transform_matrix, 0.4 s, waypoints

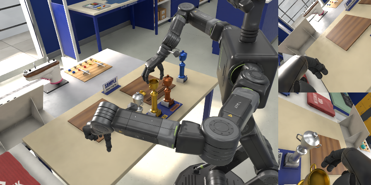R 387 -105 257, 0 -1 -100, 88 47 -1, 64, tips 15 7 125, 24 86 125, 6 86 125, -10 40 61, -22 40 55. L 517 396 297, 0 1 -100, -70 71 0, 65, tips 15 -7 124, 24 -87 126, 6 -87 125, -10 -40 66, -21 -39 60. Base. Camera 259 957 926, 16 -80 -58, -99 -16 -6
right matrix: -0.467 0.884 -0.005 0.387 0.884 0.467 -0.012 -0.105 -0.008 -0.009 -1.000 0.257; gripper: 0.064; thumb: 0.015 0.007 0.125; index: 0.024 0.086 0.125; middle: 0.006 0.086 0.125; ring: -0.010 0.040 0.061; little: -0.022 0.040 0.055
left matrix: -0.715 -0.699 0.003 0.517 -0.699 0.715 0.008 0.396 -0.007 0.004 -1.000 0.297; gripper: 0.065; thumb: 0.015 -0.007 0.124; index: 0.024 -0.087 0.126; middle: 0.006 -0.087 0.125; ring: -0.010 -0.040 0.066; little: -0.021 -0.039 0.060
base: 0.000 0.000 0.000

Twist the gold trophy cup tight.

right matrix: -0.902 0.432 0.002 0.389 0.432 0.902 0.003 -0.104 0.000 0.004 -1.000 0.257; gripper: 0.065; thumb: 0.015 0.007 0.124; ring: -0.010 0.040 0.066; little: -0.021 0.039 0.058
left matrix: -0.715 -0.699 0.001 0.519 -0.699 0.715 0.008 0.397 -0.006 0.005 -1.000 0.296; index: 0.024 -0.087 0.125; ring: -0.010 -0.040 0.065; little: -0.021 -0.039 0.059
